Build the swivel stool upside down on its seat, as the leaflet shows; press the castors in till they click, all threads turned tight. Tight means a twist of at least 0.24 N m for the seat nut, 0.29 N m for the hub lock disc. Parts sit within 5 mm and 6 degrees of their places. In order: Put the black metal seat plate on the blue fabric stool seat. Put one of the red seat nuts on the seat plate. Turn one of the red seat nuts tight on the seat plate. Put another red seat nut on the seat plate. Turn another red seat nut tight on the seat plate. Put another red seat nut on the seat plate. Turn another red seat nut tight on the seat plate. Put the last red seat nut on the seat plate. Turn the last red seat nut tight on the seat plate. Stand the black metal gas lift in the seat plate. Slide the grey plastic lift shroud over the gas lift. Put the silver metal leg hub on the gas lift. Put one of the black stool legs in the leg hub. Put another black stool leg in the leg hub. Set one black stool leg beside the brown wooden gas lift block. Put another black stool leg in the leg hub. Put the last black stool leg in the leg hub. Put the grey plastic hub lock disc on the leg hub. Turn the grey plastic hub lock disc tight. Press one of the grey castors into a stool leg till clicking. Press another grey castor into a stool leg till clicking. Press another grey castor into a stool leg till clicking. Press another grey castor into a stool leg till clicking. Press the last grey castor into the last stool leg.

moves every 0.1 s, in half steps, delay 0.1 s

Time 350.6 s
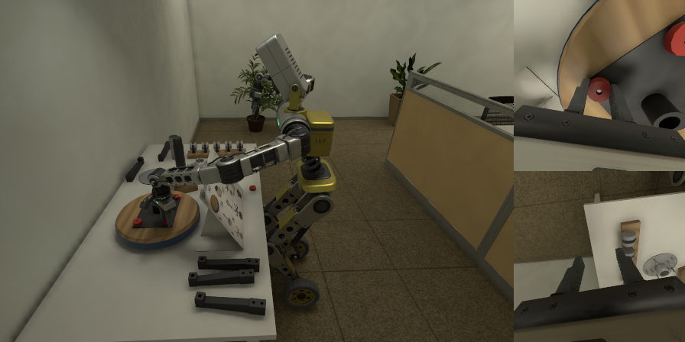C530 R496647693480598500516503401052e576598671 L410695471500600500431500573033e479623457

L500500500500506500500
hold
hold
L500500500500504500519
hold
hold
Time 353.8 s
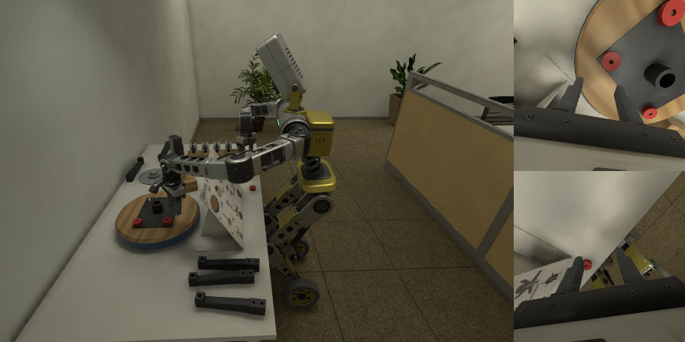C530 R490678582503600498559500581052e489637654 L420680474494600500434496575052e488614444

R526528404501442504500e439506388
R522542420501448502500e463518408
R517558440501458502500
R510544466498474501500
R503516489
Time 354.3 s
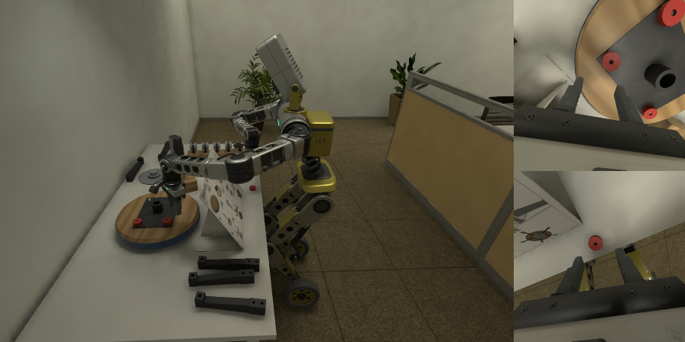C530 R497689559500600501512499599052e476641627 L420680474494600500434496575052e488614444

R500502500
hold
R500502500
R500528500501498502500
R501560502501496502500
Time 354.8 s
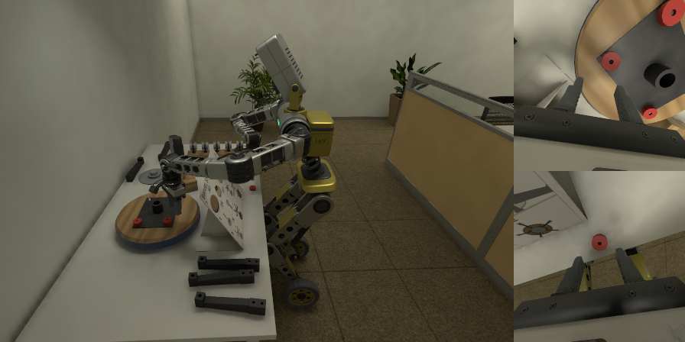C530 R497691557501600500508500600052e476642626 L420680474494600500434496575052e488614444

R501570502500496500500
R501564502
R500552500
R500544500
R500528500
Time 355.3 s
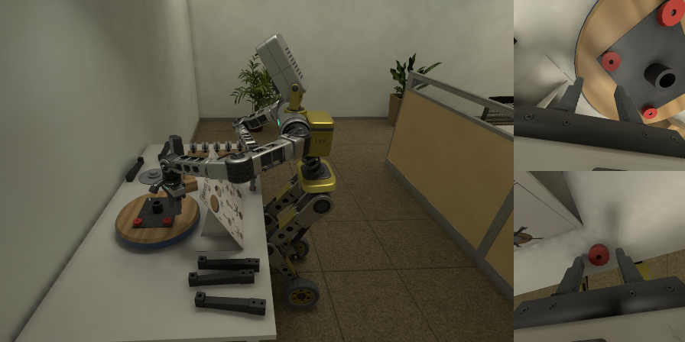C530 R497708558500600500506500600052e480649628 L420680474494600500434496575052e488614444

hold
hold
R500498500500500500495
hold
R500500500500500500495
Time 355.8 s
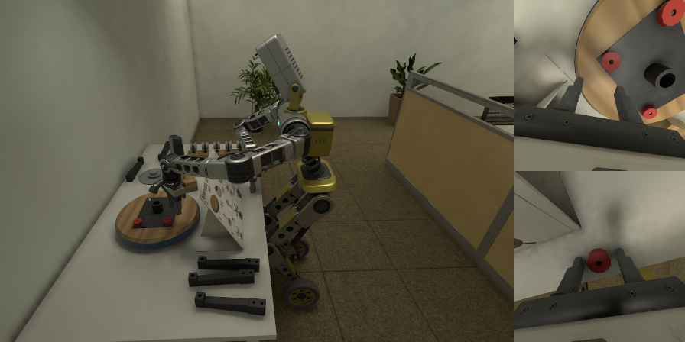C530 R497711558500600500506500600048e481651628 L420680474494600500434496575052e488614444

R500500500
R500500500500500500495
hold
R500500500500500500495
hold
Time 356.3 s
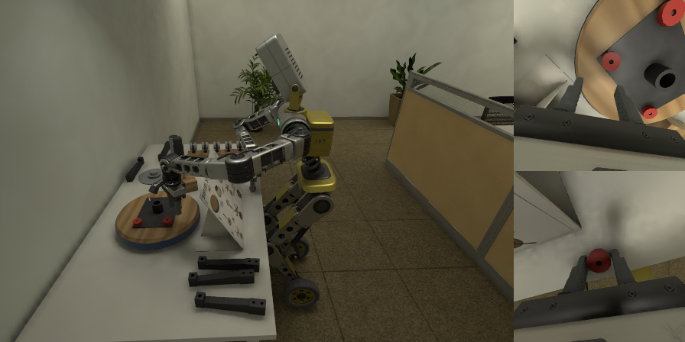C530 R497711558500600500506500600038e481651628 L420680474494600500434496575052e488614444

R500500500500500500495
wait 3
R501468502 L507456496499500502500
R498436507 L516414490500500506500
R485430531 L522396488500500508500
R476438558e500448562 L524400487500500506500
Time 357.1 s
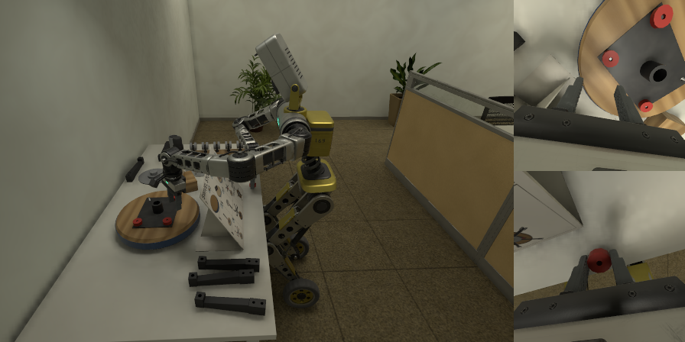C530 R497704558500600500506500600035e480648628 L421671473491600499434495575052e491611442

R470446572 L526400489500500506500
R469450577 L533404485502500508500
R469452579 L546414479502500508500
R469454579 L562428475500500506500e557480466
R467454577 L577454471500500506500
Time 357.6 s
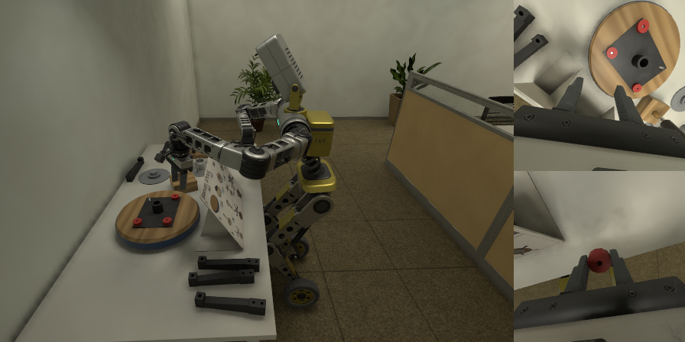C530 R489689577500600499506501600035e485634649 L430644469484599500435489575052e501603434

R467452577 L589480468500500506500
R467452577 L595500466500500506500
R470456572 L595516466500500506500
R483474546 L593528467502500506500
L589536468502500506500
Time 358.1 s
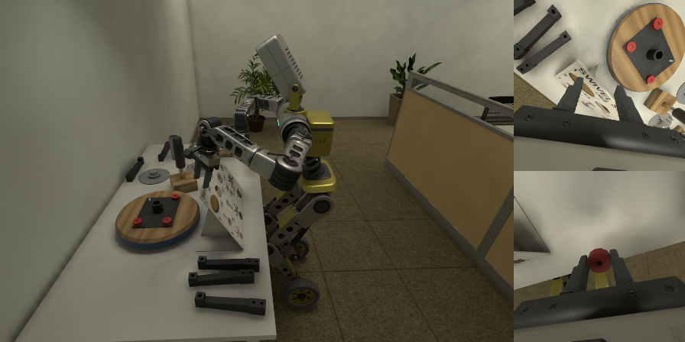C530 R480676598500600499506501600035e500623668 L454639460477597499436485575052e525607423

R498500501 L583550471500500506500
R499500498 L570558475500500506500
L542538487
L514514496
hold
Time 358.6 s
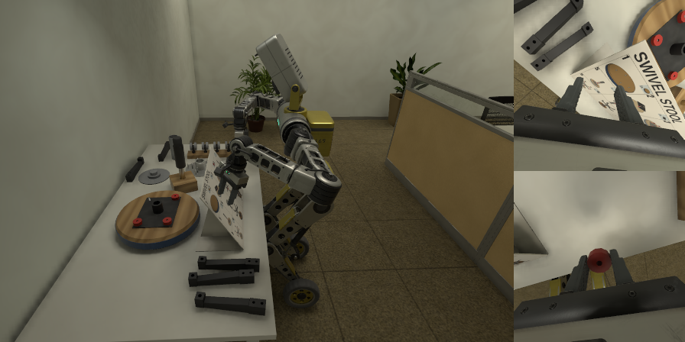C530 R480675600500600500506500600035e502622669 L474651453471596500437481575052e552617421

hold
R500500500 B499500501
B497500507
B493500518
B488500532
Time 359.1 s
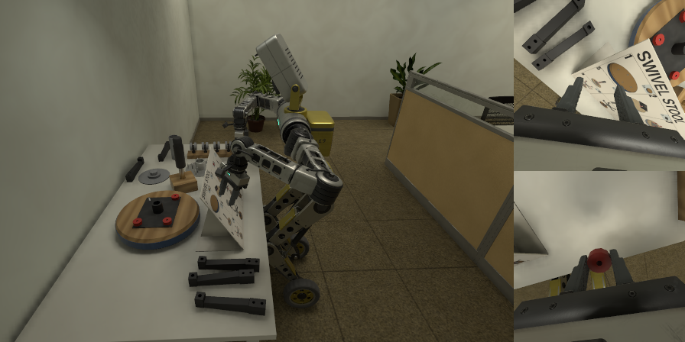C530 R480675599500600500505500600035e501622668 L475651453471596499436481575052e553617421

L503500497 B484499544
B480499554
R500500498 B477499563
B475499569
L502500500 B473498573
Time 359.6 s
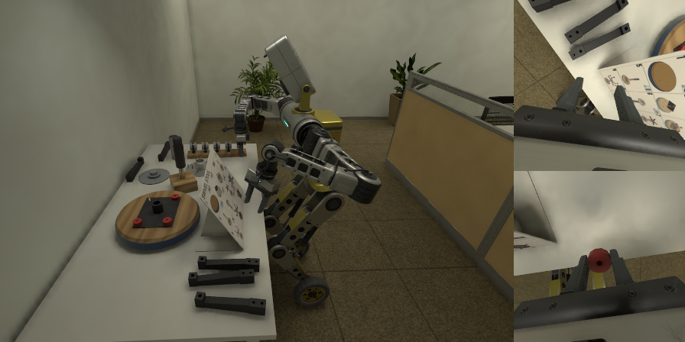C530 R482675586500600500487500599035e491622658 L503651441472596494424481562052e586617424

B473498574
B473498573
B475498569
B477498563
B480499555
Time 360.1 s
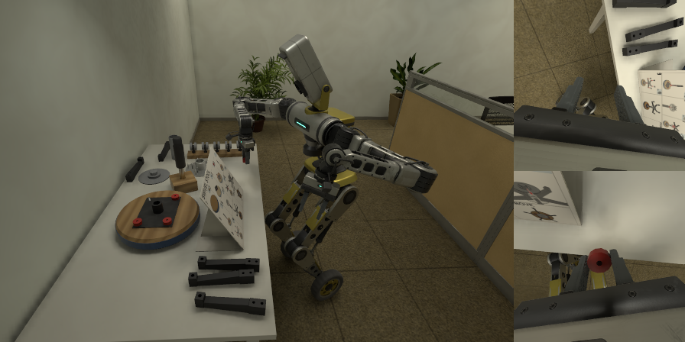C530 R489675566500600500460500592035e478622638 L551651433474596487410481539052e634617440

L498500500 B483499546
L498500499 B488500534
R499500502 B493500521
B497500509
L496500500
